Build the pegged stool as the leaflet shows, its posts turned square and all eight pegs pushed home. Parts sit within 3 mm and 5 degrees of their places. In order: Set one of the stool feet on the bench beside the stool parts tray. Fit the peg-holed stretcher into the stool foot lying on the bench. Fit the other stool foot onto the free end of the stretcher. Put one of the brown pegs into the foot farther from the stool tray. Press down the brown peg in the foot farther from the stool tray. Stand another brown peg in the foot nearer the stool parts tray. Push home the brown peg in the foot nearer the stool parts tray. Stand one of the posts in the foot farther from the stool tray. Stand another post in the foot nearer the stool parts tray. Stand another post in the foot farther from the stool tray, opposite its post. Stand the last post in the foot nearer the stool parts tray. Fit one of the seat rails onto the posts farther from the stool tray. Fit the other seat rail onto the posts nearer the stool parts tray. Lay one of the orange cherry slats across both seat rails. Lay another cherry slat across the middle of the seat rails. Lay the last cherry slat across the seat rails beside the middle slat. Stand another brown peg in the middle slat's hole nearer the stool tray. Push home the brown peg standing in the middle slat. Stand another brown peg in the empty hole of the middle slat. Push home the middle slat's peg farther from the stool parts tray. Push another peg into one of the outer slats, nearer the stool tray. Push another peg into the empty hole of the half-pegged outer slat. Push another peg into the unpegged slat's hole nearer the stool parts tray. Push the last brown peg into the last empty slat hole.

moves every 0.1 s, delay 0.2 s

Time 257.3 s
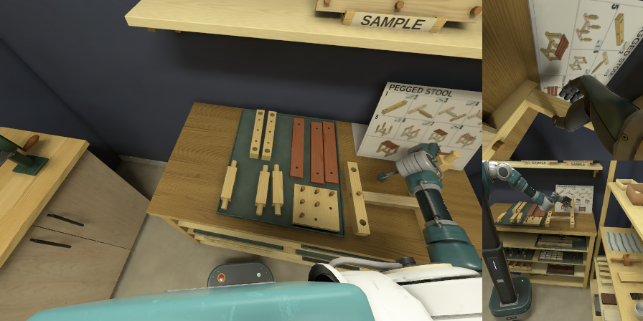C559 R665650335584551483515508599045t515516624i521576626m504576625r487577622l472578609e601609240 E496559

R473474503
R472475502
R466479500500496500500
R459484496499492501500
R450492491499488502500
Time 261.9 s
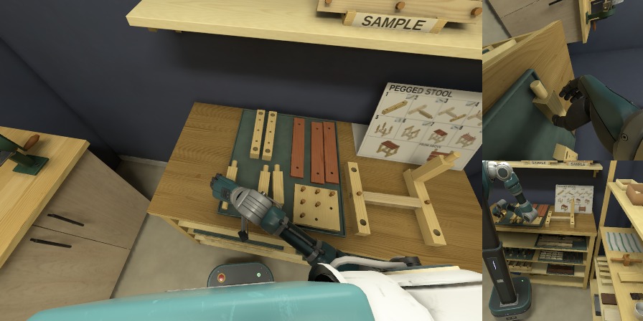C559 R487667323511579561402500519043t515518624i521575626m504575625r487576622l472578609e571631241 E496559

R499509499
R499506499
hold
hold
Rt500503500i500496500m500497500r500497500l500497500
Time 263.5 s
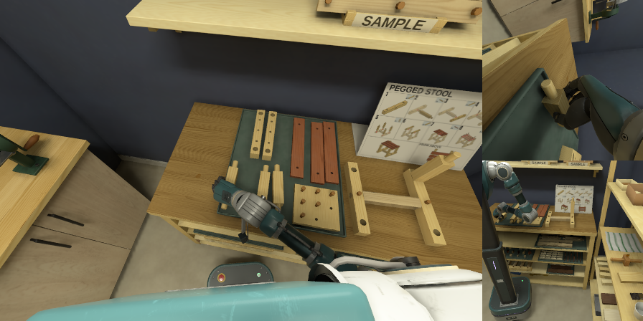C559 R487672323511578561402499519032t516524624i520571626m504571625r487567622l472567609e571631240 E496559

hold
hold
R500489499
R500478499
R500468500
R502464501499501501500
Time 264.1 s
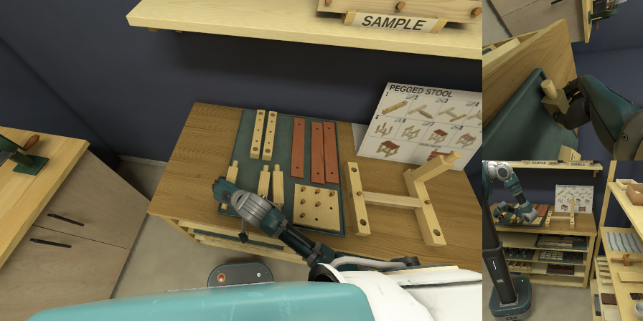C559 R488669323511578561402499519032t516524624i522570626m504571625r488566622l472566609e571631240 E496559

R512462504497504504500
R524462507494508507500
R535465510491510510500
R540467511490511511500e528485502
R542469512490512512500
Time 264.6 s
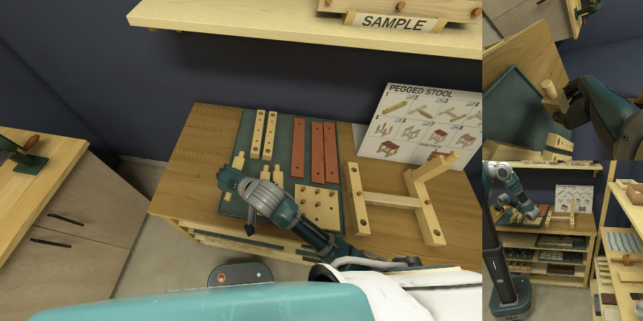C559 R494652324510582556404494526032t516524624i522570626m504571625r488566622l472566609e576628244 E496559

R541470511490512512500t501537485
R541469512490512512500
R542470512490512512500
R542471512490513512500e528477498
R543472511490512511500e526477496
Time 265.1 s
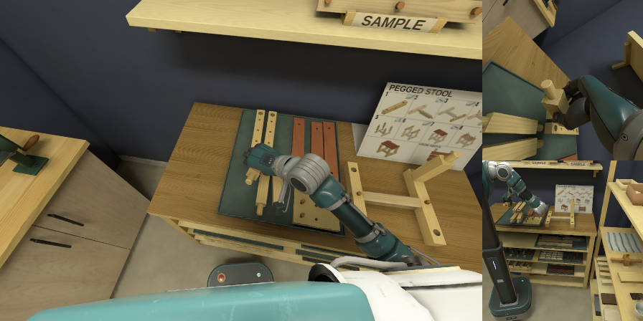C559 R515637330500592539414480546032t516524624i522570626m504571625r488567622l472566609e590619245 E496559

R543475510490512511500e523477493
R544477510490512512500e522477490
R544482510490512513500e519480488
R545484510491512512500e516483487
R546487509491512512500e511487487
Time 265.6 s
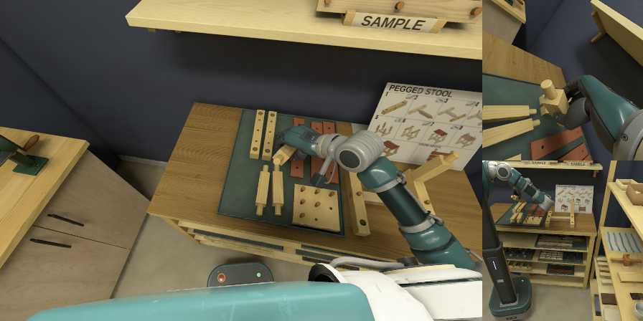C559 R536624335486596524430473567032t516524624i522570626m504571625r488567622l472566609e602608242 E496559

R547489508491512512500
R547493507491512513500
R547496507491512513500
R548499506491512513500
R549501506491512512500
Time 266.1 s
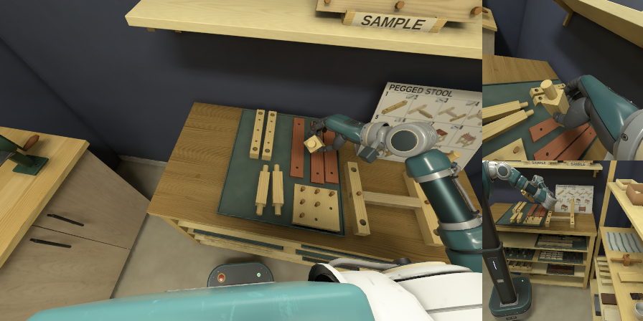C559 R559619339468594514452471583032t516524624i522570626m504571625r488567622l472566609e607602237 E496559

R550505505492512512500
R550508504492512513500
R550511503492512513500
R551511503492512513500
R551513503492512513500
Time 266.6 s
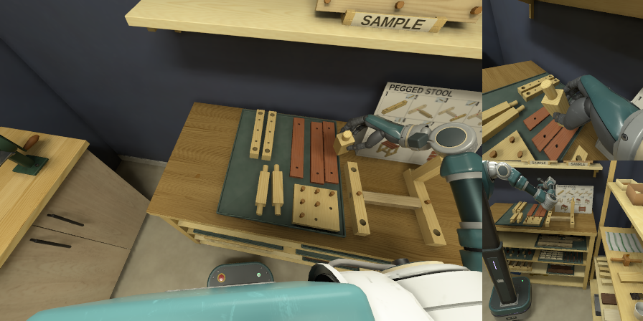C559 R584621341449585509477476594032t516524624i522570626m504571625r488567622l472566609e607602235 E496559

R551513503492512513500
R551514503492512513500
R551513503492512512500
R548514502492512512500
R543513501493511511500
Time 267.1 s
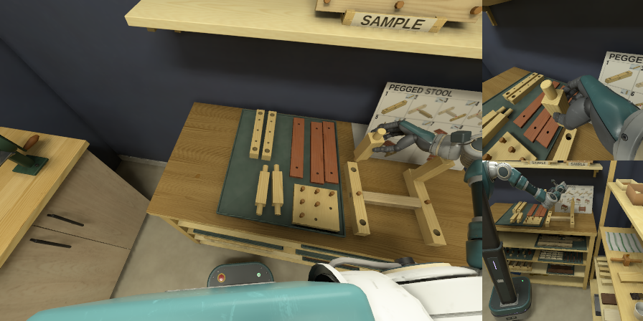C559 R609627343431572510501487599032t516524624i522570626m504571625r488567622l472566609e607602240 E496559

R527513499494509509500
R511512498496506505500
hold
R499502498
hold
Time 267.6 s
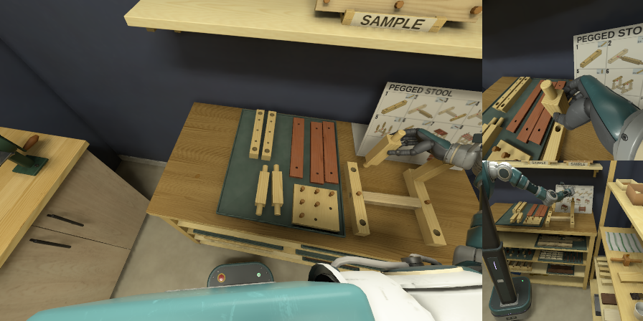C559 R623634344423562514517499599032t516524624i522570626m504571625r488567622l472566609e607600248 E496559

R499499499500500500500
hold
hold
hold
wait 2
R498498498
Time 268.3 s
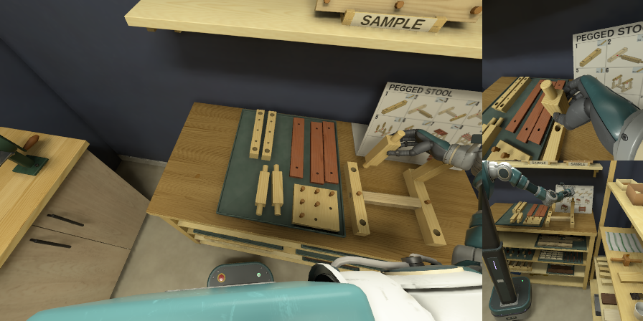C559 R623634344423562514517499599032t516524624i522570626m504571625r488567622l472566609e607600248 E496559

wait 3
R492499496
R485499494501499500500
R478499493
R477499493e497506485
R479502494501500500500e497505487
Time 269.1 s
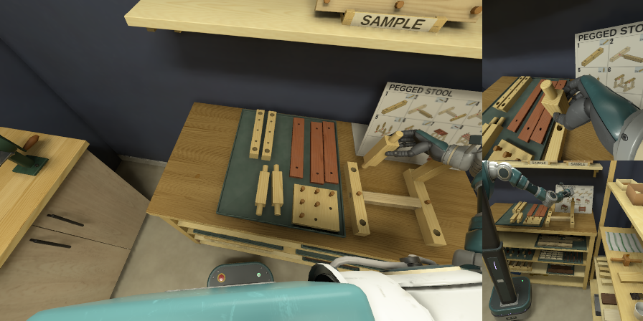C559 R621634343423562514516498599032t516524624i522570626m504571625r488567622l472566609e607601246 E496559

R484504494
R491503496501499500500
R496500498
hold
hold
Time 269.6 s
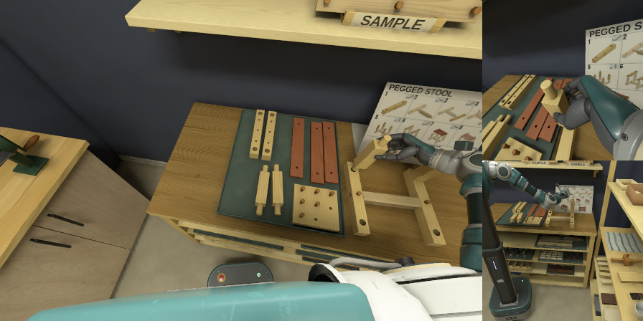C559 R613635341423562514516497599032t516524624i522570626m504571625r488567622l472566609e605604239 E496559

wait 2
R499501499
R499504499
R499505499
R499505499
R499505498
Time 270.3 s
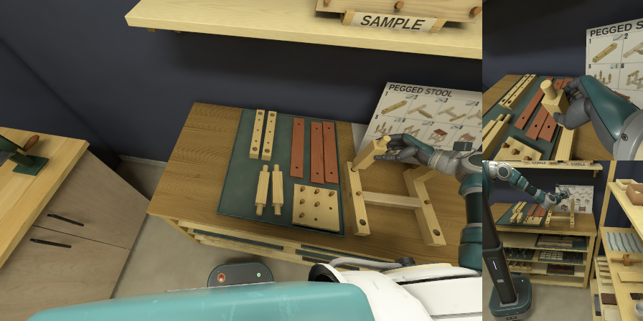C559 R613636341423562514515497599032t516524624i522570626m504571625r488567622l472566609e605604240 E496559

R499505498
R499505498t502537486m501487496
R499505499
R499505499
R499504499
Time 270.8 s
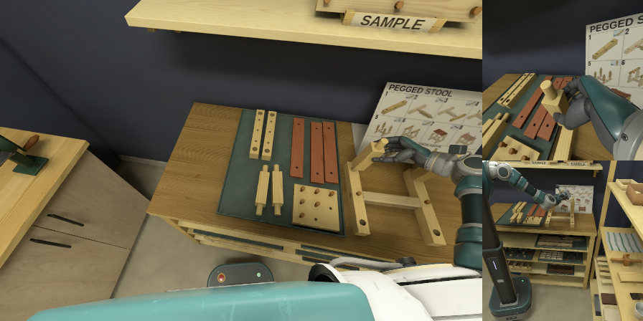C559 R613639341423562514515497599032t515524624i522570626m504571625r488567622l472566609e604605241 E496559

R499504499
R499505499
R499505499
R499505498
R499505498
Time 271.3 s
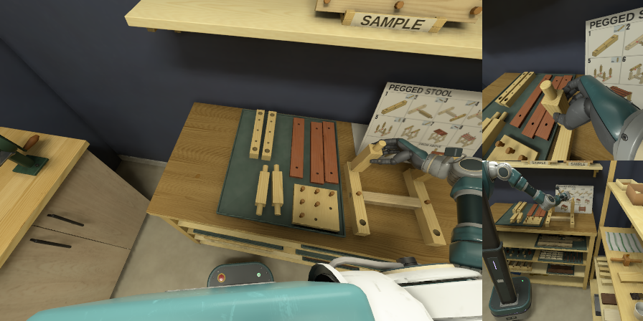C559 R613642341423562514515497599032t515523624i522570625m505571625r488567622l472566609e603606242 E496559

R498505499
R498505499
R499504499
R499504499
R499504499
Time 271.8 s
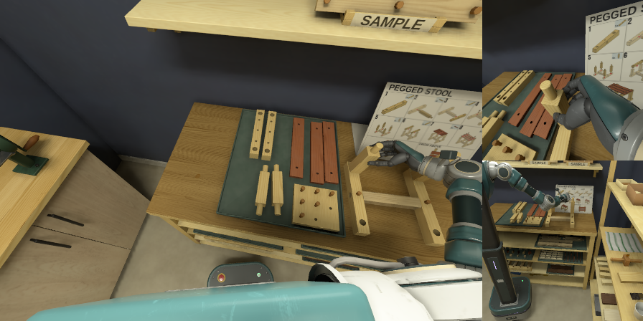C559 R613645341422562514515497599032t515523624i522570625m505570625r488567622l472566609e602607242 E496559

hold
hold
R499499499
hold
hold
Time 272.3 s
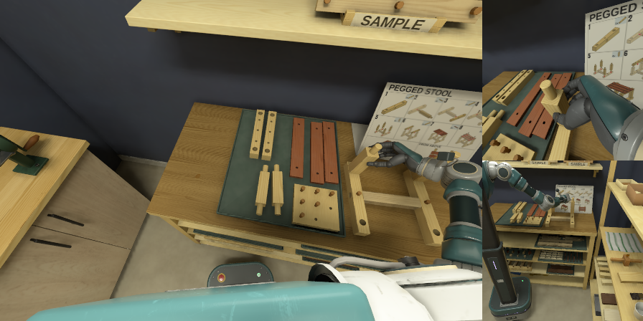C559 R613647342422561514515497599032t516523624i522570625m505570625r488567622l472566609e602608244 E496559

hold
Rt501532488i498480494m500490496r500495498
Rt500514497i499492498m500496499r500498499
Rt500499500i501500500m500501500r500501500
Rt500499500i501501500l500501500
Rt500499500i501502500m500502500r500503500l500503500
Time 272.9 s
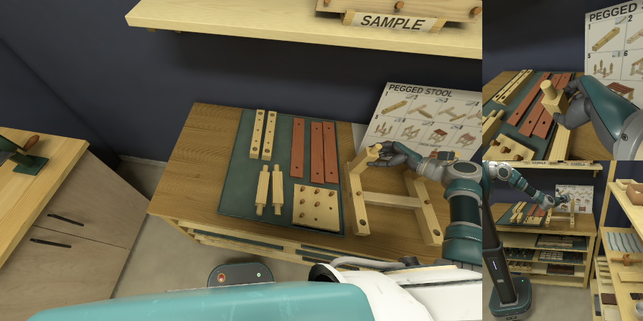C559 R613647342422562514515497599033t516523624i521571625m505571625r488566621l472566609e602608243 E496559

Rt500499500i500502500m500502500r500503500l500504500
Rt500496500i500504500m500504500r500506500l500506500
Rt499494500i499506500m500506500r500508500l500511500
Rt499496500i499504500m499504500
Rt499499500i499500500m499500500
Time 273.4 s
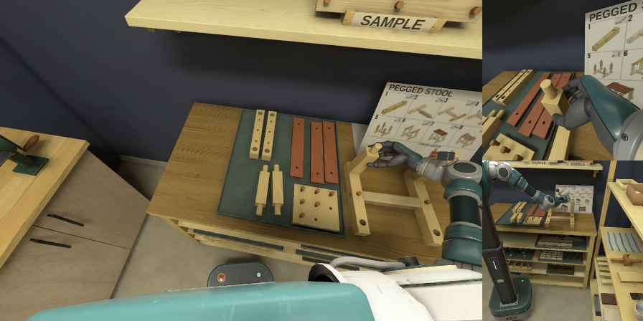C559 R613647342422562514515497599041t516519624i522575626m505575626r488572621l473571609e602608243 E496559

hold
R504493497
R511486496t500502500i500499500m500499500r500499500l500499500
R517478495
R519474495
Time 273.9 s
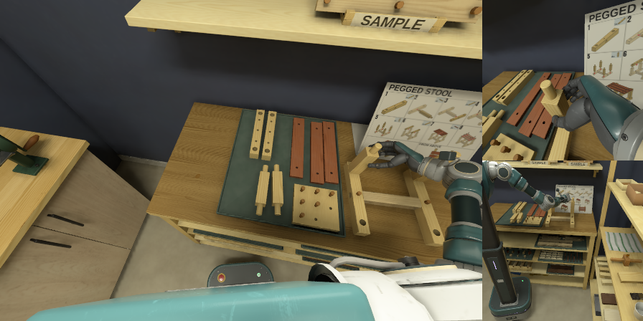C559 R614645341423562514515497599045t515517624i521576626m504576626r488577621l473579609e602607243 E496559

R521470495
R520469496
R506470499501495499500
R488472502502488498500
R470476506502483497500
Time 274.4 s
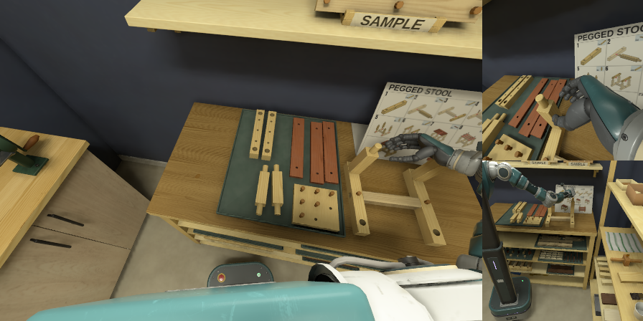C559 R624632339423562514515497599043t515518624i521576626m504576626r488576621l473578609e607601244 E496559

R460481509502481496500
R456485509502481496500
R456487508502480496500e498496518
R457491505502480496500e498497518
R457495503503481496500e496500517
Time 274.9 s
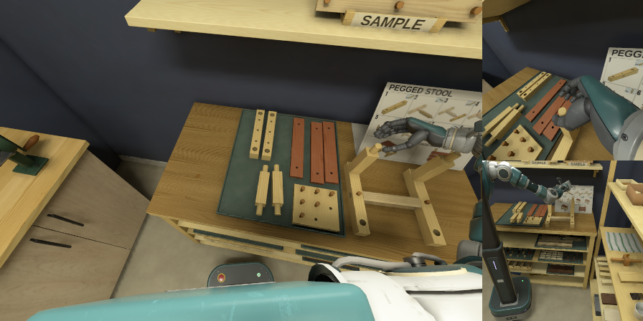C559 R609623342425566493485493599043t515518624i521576626m504576626r488576621l473578609e609597250 E496559

R457500500503481496500
R458504498503481496500
R458509496503481496500
R459512494503481496500
R459515492503480496500
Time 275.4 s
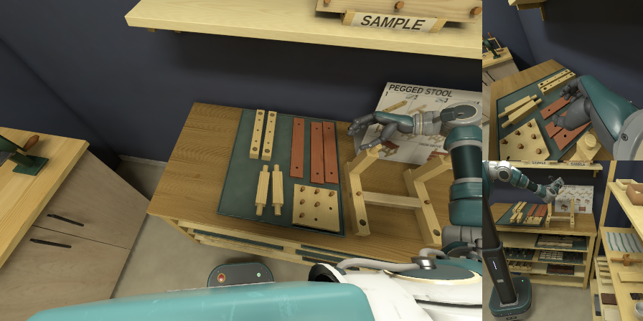C559 R588623343437573473453491588043t515518624i521576626m504576626r488576621l473578609e607598258 E496559

R460517491503480496500
R460520490504481497500
R460522489504481496500
R460524488503481496500
R460524487503481496500
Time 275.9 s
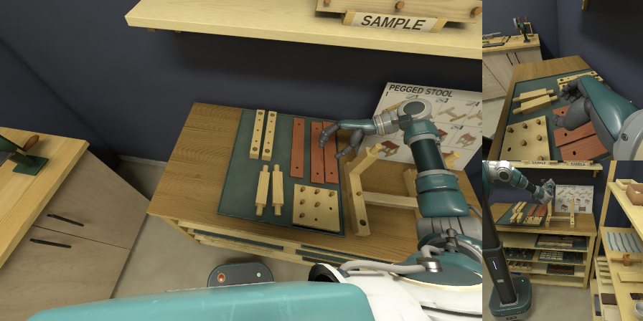C559 R569632339454578459426491566043t515518624i521576626m504576626r488576621l473578609e601603264 E496559

R460525487504481496500
R460525487504481496500
R460526486504480496500
R461526486503481496500
R462527486503482496500
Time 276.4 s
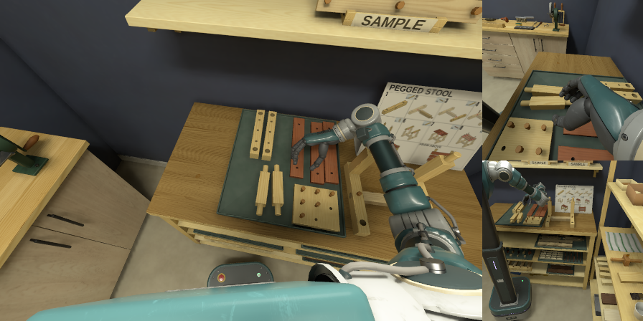C559 R551645333475584451408494538043t515518624i521576626m504576626r488576621l473578609e594609268 E496559

R465528487503483496500
R474526490503487498500
R485523494502492499500
R494515497
R498507498
